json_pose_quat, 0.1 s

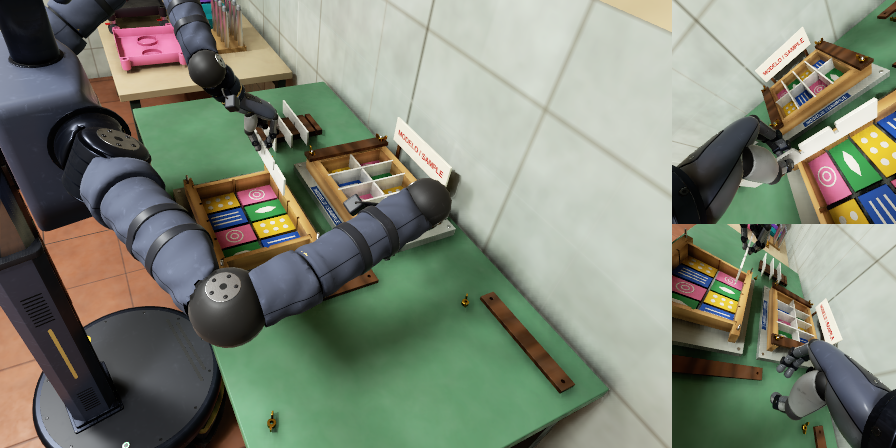R 460 -474 172, -1 0 -100, 57 82 0, 30, tips 15 24 124, 24 69 125, 6 69 125, -10 40 66, -21 39 60. L 433 -62 162, 0 0 -100, -98 18 0, 0, tips 15 -39 124, 24 -54 126, 6 -54 125, -10 -42 56, -22 -42 51. Base. Camera -32 -884 801, 48 55 -68, 80 -60 9
{"right": {"position": [0.460, -0.474, 0.172], "rotation": [0.003, -0.300, -0.954, 0.001], "gripper": 0.030, "thumb": [0.015, 0.024, 0.124], "index": [0.024, 0.069, 0.125], "middle": [0.006, 0.069, 0.125], "ring": [-0.010, 0.040, 0.066], "little": [-0.021, 0.039, 0.060]}, "left": {"position": [0.433, -0.062, 0.162], "rotation": [0.000, 0.640, -0.769, 0.003], "gripper": 0.000, "thumb": [0.015, -0.039, 0.124], "index": [0.024, -0.054, 0.126], "middle": [0.006, -0.054, 0.125], "ring": [-0.010, -0.042, 0.056], "little": [-0.022, -0.042, 0.051]}, "base": [0.000, 0.000, 0.000]}

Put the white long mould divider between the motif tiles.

{"right": {"rotation": [0.002, -0.300, -0.954, 0.000], "little": [-0.022, 0.039, 0.059]}, "left": {"position": [0.394, -0.095, 0.144], "rotation": [0.001, 0.639, -0.769, 0.003], "thumb": [0.017, -0.054, 0.119], "index": [0.022, -0.046, 0.123], "middle": [0.006, -0.047, 0.121], "ring": [-0.011, -0.042, 0.056], "little": [-0.021, -0.041, 0.052]}}
